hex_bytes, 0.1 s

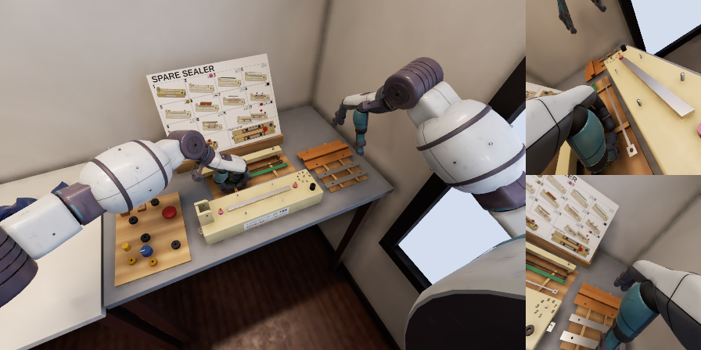R 262 475 588, 0 100 0, -26 0 97, 119, tips 21 -14 152, 30 130 154, 6 130 155. L -97 667 534, 1 100 -1, -91 0 -41, 0, tips 24 -42 134, 27 -68 136, 9 -54 93. Base. Head -24 48. Camera 1496, 0 75 66, 100 0 0

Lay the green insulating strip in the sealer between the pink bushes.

800800800800800800000800800800800800800800800800800800800800800800FF37FF7F87F480180D7F78008017E7800800800800800
